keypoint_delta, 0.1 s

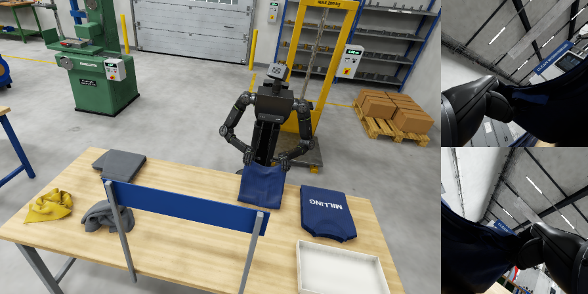R 263 1055 1274, -20 31 -93, -6 -95 -30, 3, tips 15 33 103, 19 50 106, 3 49 105, -11 43 103, -23 44 92. L 480 1054 1229, -19 31 -93, 6 95 30, 3, tips 14 -34 103, 17 -51 106, 3 -49 105, -11 -45 102, -24 -46 92. Base. Camera 1155, 4 58 81, 100 -7 0

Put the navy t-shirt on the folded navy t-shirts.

R499497498501498500501506502t500518492i497486495m500495497r500499500l500500500 L500497498500498500500506502t501484493i500515495m500504498r500501499l500499500 B500500500
